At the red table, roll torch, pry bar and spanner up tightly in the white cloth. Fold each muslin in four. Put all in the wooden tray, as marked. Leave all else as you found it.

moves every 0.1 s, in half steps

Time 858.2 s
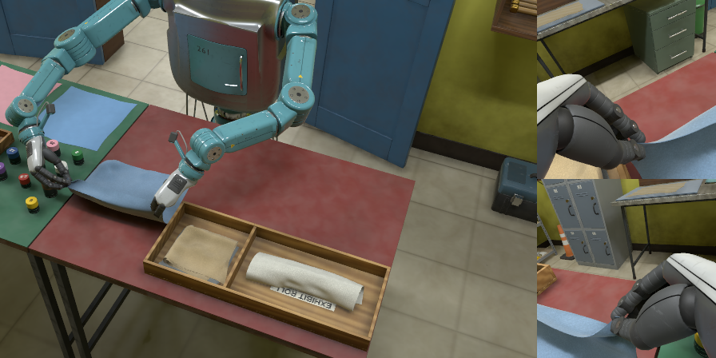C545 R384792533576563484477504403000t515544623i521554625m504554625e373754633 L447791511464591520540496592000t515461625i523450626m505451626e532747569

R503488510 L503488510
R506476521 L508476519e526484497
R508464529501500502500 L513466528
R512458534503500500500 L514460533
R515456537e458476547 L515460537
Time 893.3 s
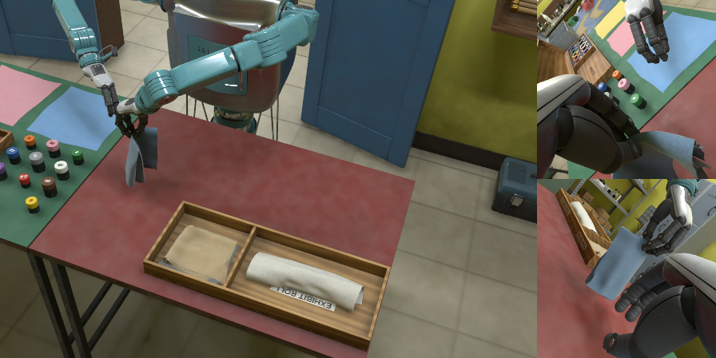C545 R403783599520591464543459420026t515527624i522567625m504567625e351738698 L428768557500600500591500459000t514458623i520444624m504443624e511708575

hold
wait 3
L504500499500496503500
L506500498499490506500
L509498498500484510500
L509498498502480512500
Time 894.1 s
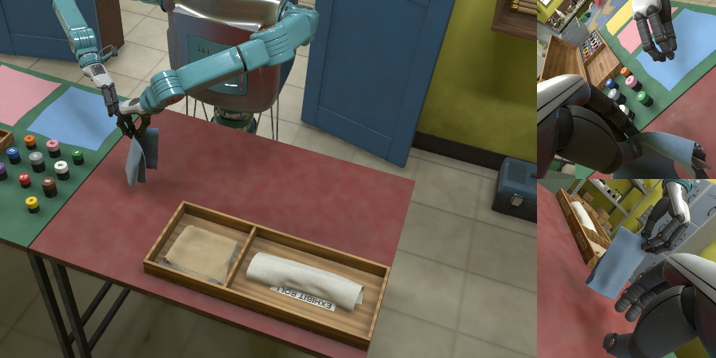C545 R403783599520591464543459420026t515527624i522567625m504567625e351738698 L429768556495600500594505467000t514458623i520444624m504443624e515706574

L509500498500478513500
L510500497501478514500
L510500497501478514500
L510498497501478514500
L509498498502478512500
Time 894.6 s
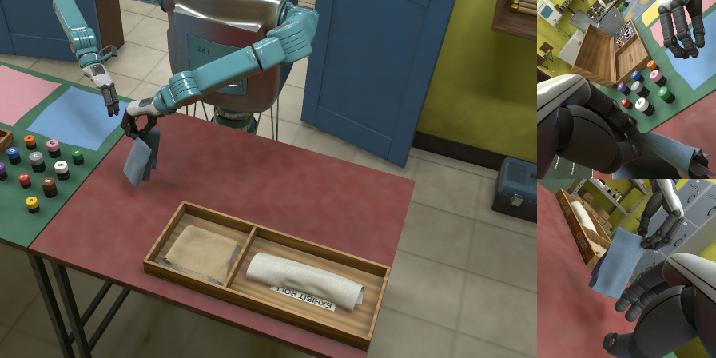C545 R403783599520591464543459420026t515527624i522567625m504567625e351738698 L431767556483599499598517486000t514458623i520444624m504442624e526702573

L509498498502478512500t503486495
L510500497501478514500
L512500498501478514500
L512500498501478514500
L509498498500478513500
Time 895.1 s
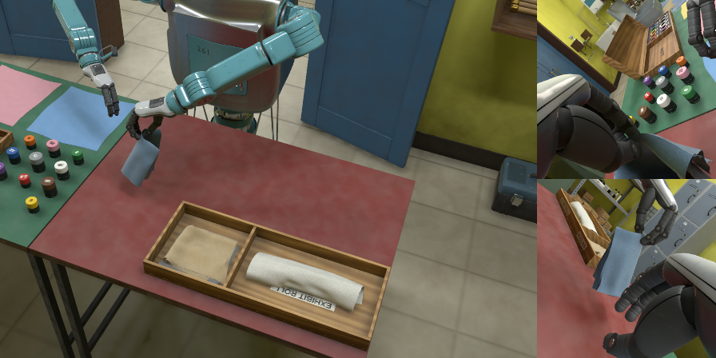C545 R403783599520591464543459420026t515527624i522567625m504567625e351738698 L433767555471596495596529507000t514458623i520444624m504442624e532698574

L510500497502478512500
L510500500502478512500
L514500499500476510500
L516500497501476507500
L519500495501476502500e494466521
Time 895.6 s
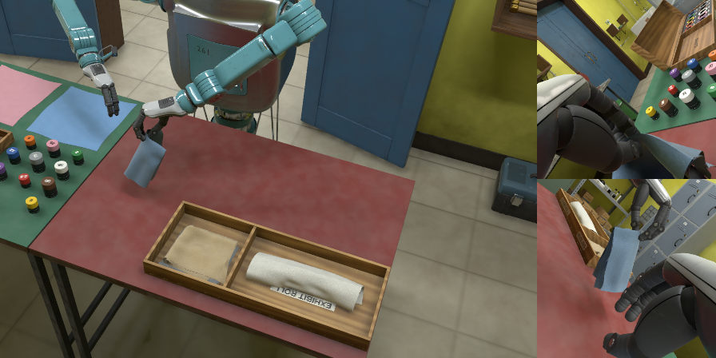C545 R403783599520591464543459420026t515527624i522567625m504567625e351738698 L437767554465593489589537527000t514458623i520444624m504442624e533691577

L523500494503476497500e489468522
L525500496502474496500e489466524
L526502494502474496500e488470523
L526502494502474496500e489472522
L526500494502474496500e491476520
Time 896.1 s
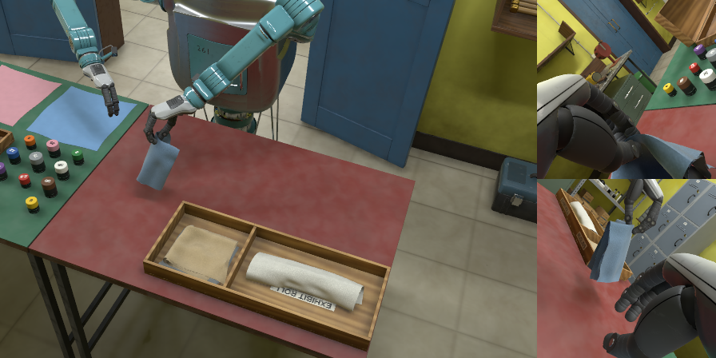C545 R403783599520591464543459420026t515527624i522567625m504567625e351738698 L444767552471594484581533548000t514458623i520444624m504442624e530683583

L527500496502474496500e492478519
L526502494503476495500e495482517
L526502494502476496500e496486514
L526502494502474496500e497486513
L526500494502474496500e497486513
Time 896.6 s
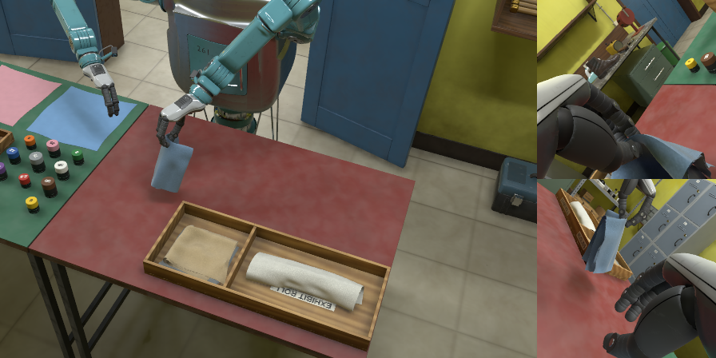C545 R403783599520591464543459420026t515527624i522567625m504567625e351738698 L451768550478596480569530566000t514458623i520444624m504442624e529679587

L527500496502474496500e498490510
L528500493502474496500e501492507
L531502490502474496500e507496502
L535504490505478496500e519502495
L540504486505484496500e532508489
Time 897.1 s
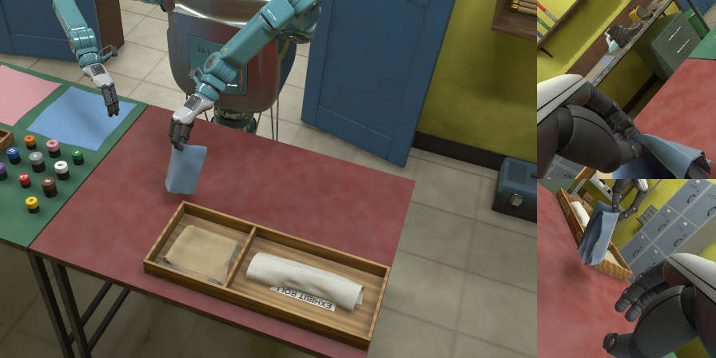C545 R403783599520591464543459420026t515527624i522567625m504567625e351738698 L460768548486597479553525581000t514458623i520444624m504442624e531678587

L546504484505486496500e540512486
L549506481505486496500e544516485
L549506481506486498500e546516486
L549508481506486498500e547518488
L547506482503486497500e545520489
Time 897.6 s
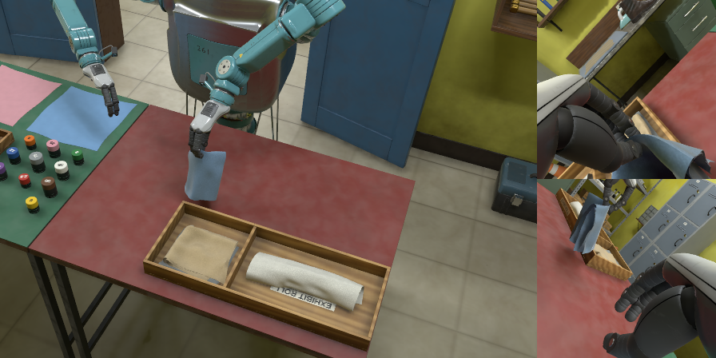C545 R403783599520591464543459420026t515527624i522567625m504567625e351738698 L473770544491598482543520588000t514458623i520444624m504442624e543682584

L546506484503486497500e544522490
L538504487503488497500e541522490
L530504489503490497500e535522490
L518502493
hold
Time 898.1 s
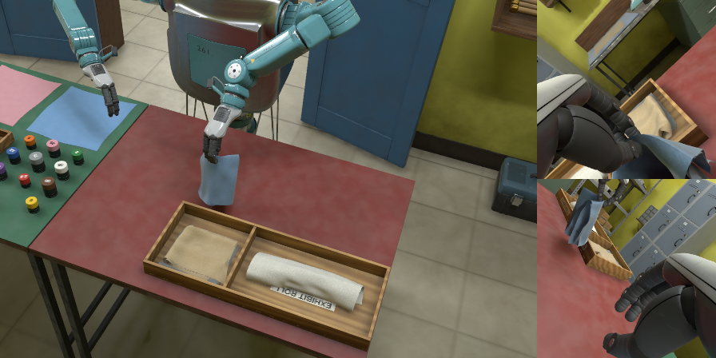C545 R403783599519591464543459420026t515527624i522567625m504567625e351738698 L481771541494598483536518591000t513458623i520444624m504442624e553687582

L500500500
hold
hold
hold
hold
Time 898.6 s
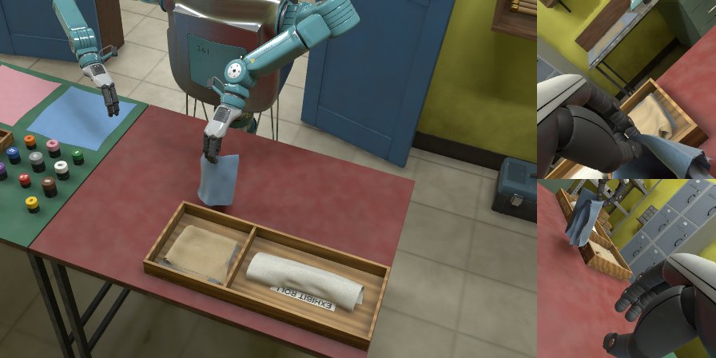C545 R403783599520591464543459420026t515527624i522567625m504567625e351738698 L481771541494598483536518591000t513458623i520444624m504442624e553687582

hold
hold
L507504492503500500500
L513510484e519520492
L519514479504498499500e528532487
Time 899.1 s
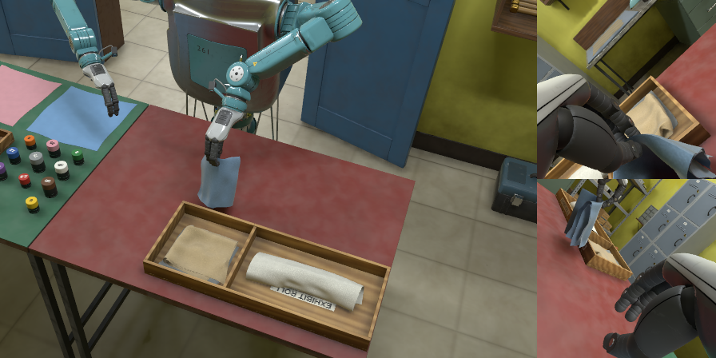C545 R403783599520591464543459420026t515527624i522567625m504567625e351738698 L483772539494599485536516592000t513458623i520444624m504442624e555688581

L522516477504496499500e528534487
L523516474504496499500e528538487
L520518474504496499500e526538487
L515520470504498499500e517540486
L506518469503500497500e510534487
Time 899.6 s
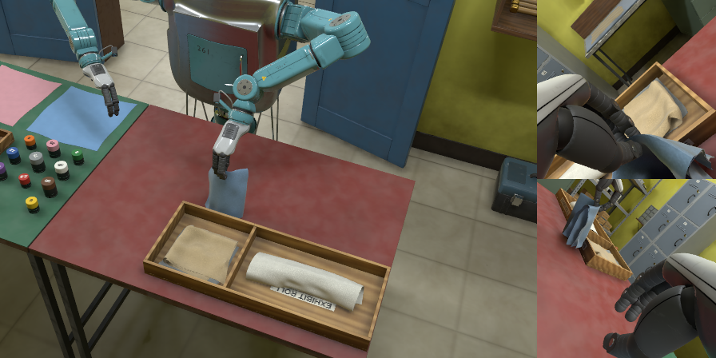C545 R403783599519591464543459420026t515527624i522567625m504567625e351738698 L488777532496599489534512593000t513458623i520444624m504442624e561698578

L500516472503500497500e504534486
L495514471504500499500e499534486
L493516469e496534485
L492516468503500500500e490534485
Re500500500 L492516471502500499500e492534486
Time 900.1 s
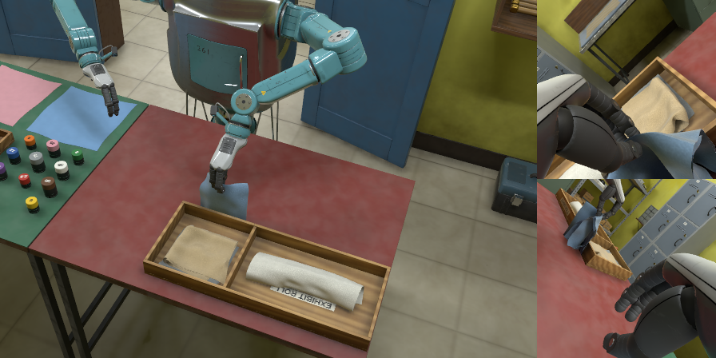C545 R403783599519591464543459420026t515527624i522567625m504567625e351738698 L486781524497600492534508594000t513458623i520444624m504442624e561707574

L490518472502500499500
L490516469503500500500
L489516470e484522490
L489516470500500500500e486530489
L490516472e484526490
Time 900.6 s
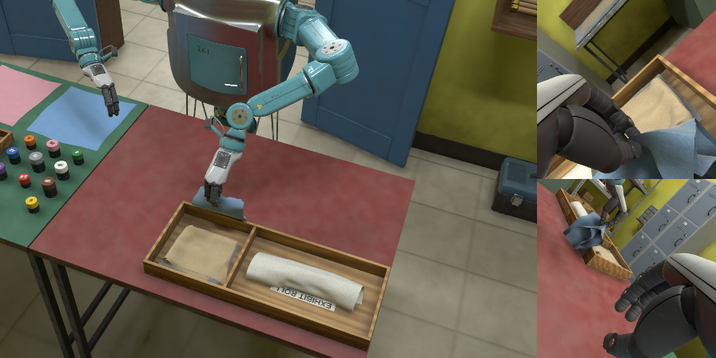C545 R403783599519591464543459420026t515527624i522567625m504567625e351738698 L484786516498600494534506594000t513458623i520444624m504442624e557714571

L490516472500500500500
L490516472
L490516472502500499500
L489514473
L491512476
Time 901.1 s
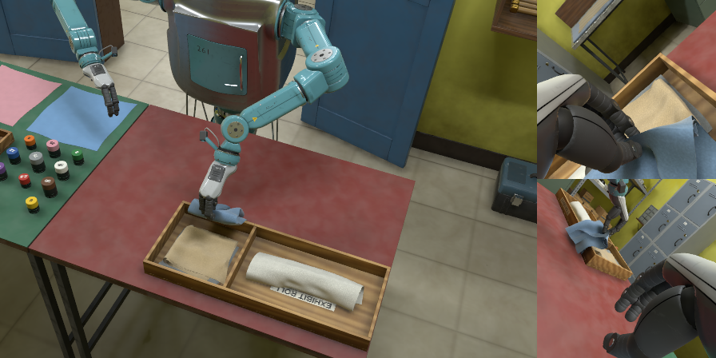C545 R403783599519591464543459420026t515527624i522567625m504567625e351738698 L481790509498600495534505594000t513458623i520444624m504442624e551718569

L493510482
L497506490
hold
L500500500
hold
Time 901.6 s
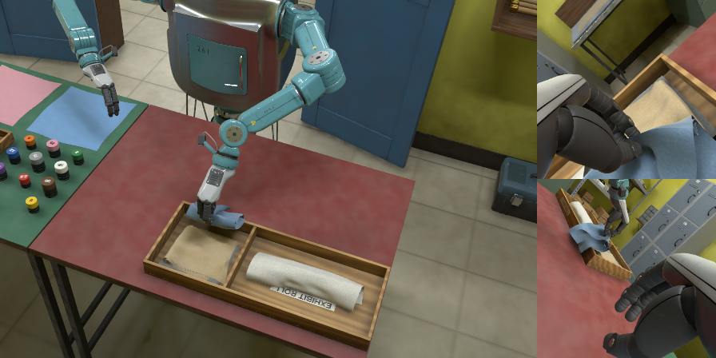C545 R403783599520591464543459420026t515527624i522567625m504567625e351738698 L480791507498600495534505594000t513458623i520444624m504442624e549719568

hold
hold
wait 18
L502492506506500498500
L504482512512498496500
L505472516516498495500
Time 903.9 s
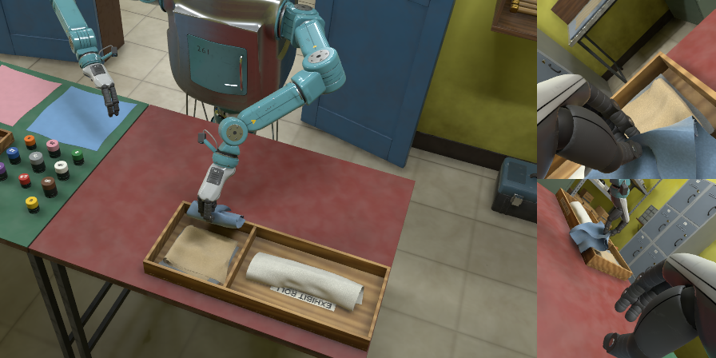C545 R403783599520591464543459420026t515527624i522567625m504567625e351738698 L481789508500600499534501594000t513458623i520444624m504443624e549718568

L508470519522500492500
L508468522524500491500
L506466523524500491500
L507466525524500491500e487478503
L510468528524500491500
